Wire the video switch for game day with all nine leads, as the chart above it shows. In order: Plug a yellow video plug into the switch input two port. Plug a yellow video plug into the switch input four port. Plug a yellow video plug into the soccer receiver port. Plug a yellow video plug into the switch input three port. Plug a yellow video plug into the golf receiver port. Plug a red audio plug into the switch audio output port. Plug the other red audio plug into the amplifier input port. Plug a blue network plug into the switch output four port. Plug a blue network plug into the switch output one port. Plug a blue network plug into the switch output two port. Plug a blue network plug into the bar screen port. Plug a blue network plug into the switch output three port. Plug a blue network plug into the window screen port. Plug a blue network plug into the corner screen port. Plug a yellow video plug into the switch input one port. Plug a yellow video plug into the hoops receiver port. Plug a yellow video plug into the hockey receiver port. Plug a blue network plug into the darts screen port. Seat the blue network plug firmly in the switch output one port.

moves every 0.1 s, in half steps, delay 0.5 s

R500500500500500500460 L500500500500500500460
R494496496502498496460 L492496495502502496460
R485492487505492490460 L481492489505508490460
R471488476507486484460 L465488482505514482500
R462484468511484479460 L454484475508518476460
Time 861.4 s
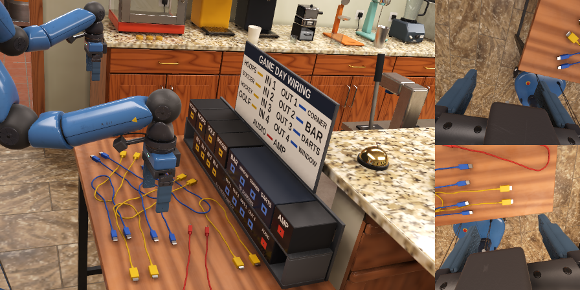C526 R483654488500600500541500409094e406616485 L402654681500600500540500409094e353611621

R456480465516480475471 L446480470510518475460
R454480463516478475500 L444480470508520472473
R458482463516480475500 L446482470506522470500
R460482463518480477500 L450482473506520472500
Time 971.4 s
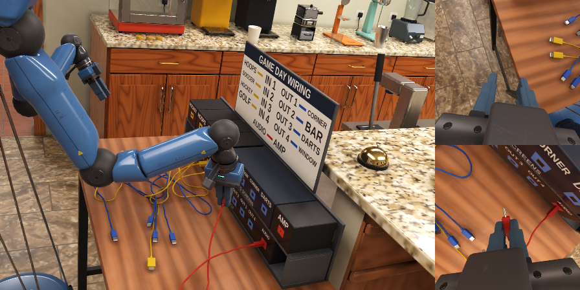C526 R530677525515597519593492465011e447650509 L414676686559581492490498401034e365661619

R530496460501534503500
R529496458501534503500
R529494458501536503500
R528496460501536503500
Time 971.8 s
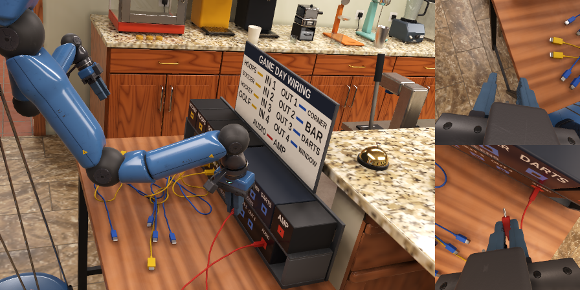C526 R537676516517597514580495441011e452647506 L414676686559581492490498401034e365661619

R530496460502534501500
R534498462502534501500
R537502469501530503500
R537510487502518501500
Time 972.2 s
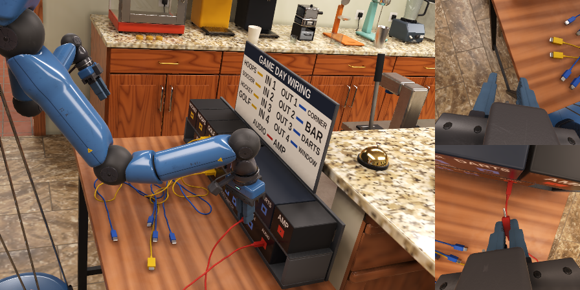C526 R544675505518598510559498419011e457643503 L414676686559581492490498401034e365661619

R533514502500508500500
R519508505
hold
hold
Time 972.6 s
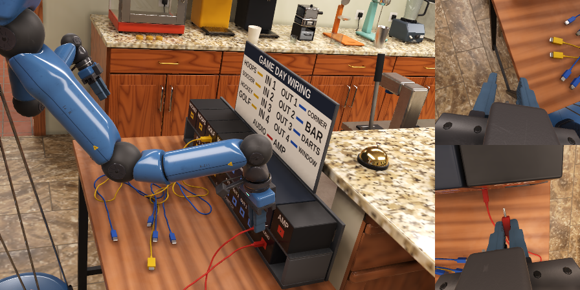C526 R551676499519598508539499408011e463638501 L414676686559581492490498401034e365661619

hold
R500500500
R503502503
R507504505
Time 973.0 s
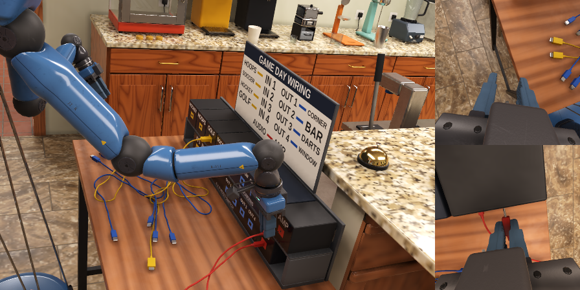C526 R556678499519598507536500407011e466634501 L414676686559581492490498401034e365661619

R509502505
R509500504
R509498504
R509500504503500499500
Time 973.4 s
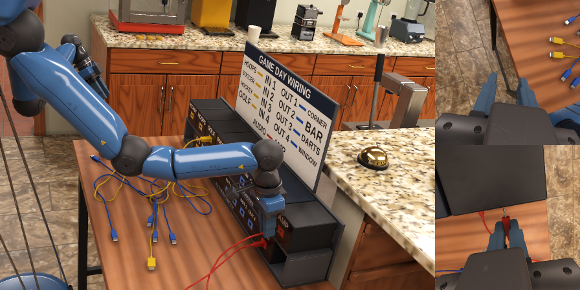C526 R556678499519598507536500407011e466634501 L414676686559581492490498401034e365661619

R513500505
R513500505500500500500
R515500506
R517502506
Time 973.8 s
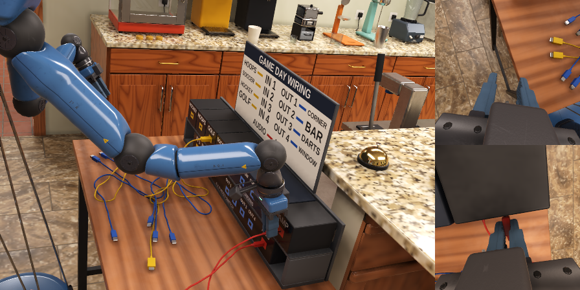C526 R558678500519598507536500407011e468633501 L414676686559581492489498401034e365661619

R519502507
R521502506
R525502507
R529502509
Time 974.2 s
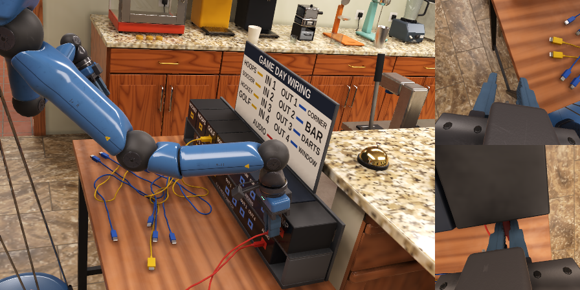C526 R559678501518598507536500407011e470630501 L414676685559581492489498401034e365661619

R529502509
R531502510
R534502511
R510508502499500502500 B500500500
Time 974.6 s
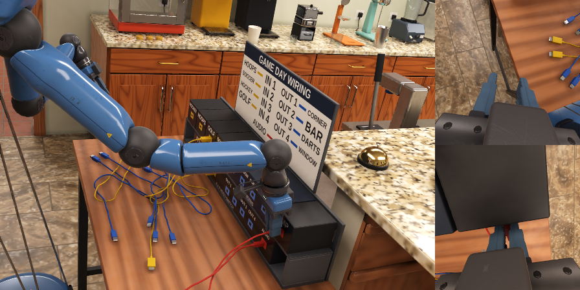C526 R561678501517598507536500407011e472628502 L413676685559580492489498401034e365661619

R508508501500500500500
hold
hold
hold
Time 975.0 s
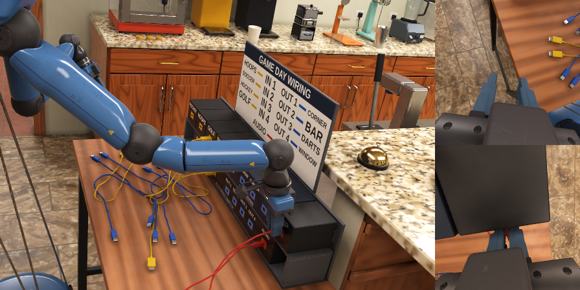C526 R561678501516598507536501407011e473626502 L413675685559580492489498401034e365661619

hold
R506508502
R503508499500500500514
R501508498
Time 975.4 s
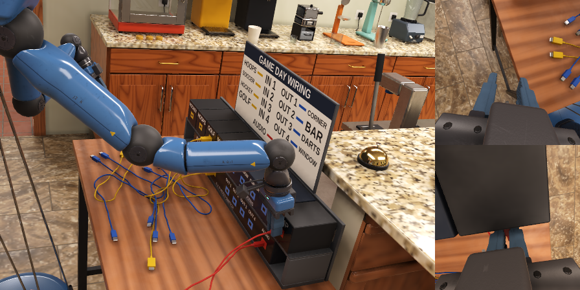C526 R561678501516599507536501407011e473627502 L414676686559580492489498401034e365661619

hold
hold
R496494499
R486476497
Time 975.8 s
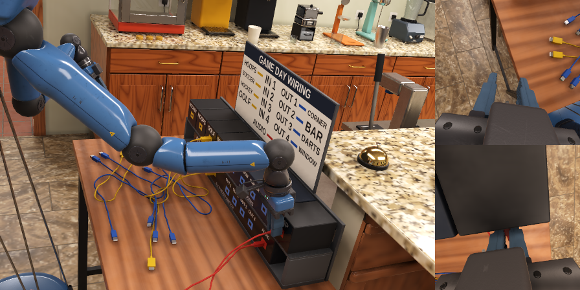C526 R561678501516598507536501407011e472628502 L414676685559581492489498401034e365661619

R473460498501504498503
R451462509504516495500
R433474524507526492500
R424486535508532490500
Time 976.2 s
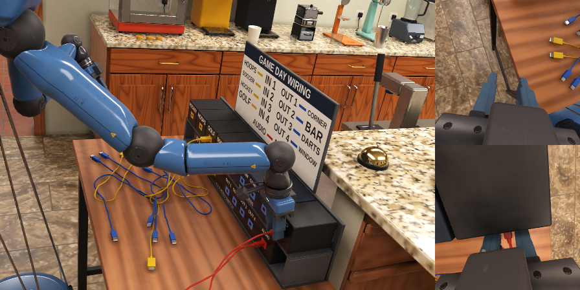C526 R561679501516599507536501407025e472628501 L415676685559581492489498401034e365661619

R423494539506534490500
R424498542506536490500
R427498540505536487500
R427498540505534487500
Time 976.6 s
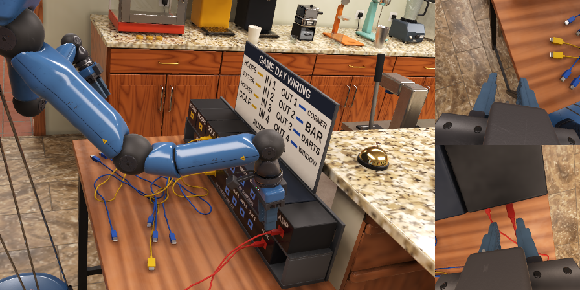C526 R551671503520598508526502403028e463638502 L414676685559581492489498401034e365661619

R426498538504534489500
R426498538502536488500
R427498539502536488500
R429496539501534487500
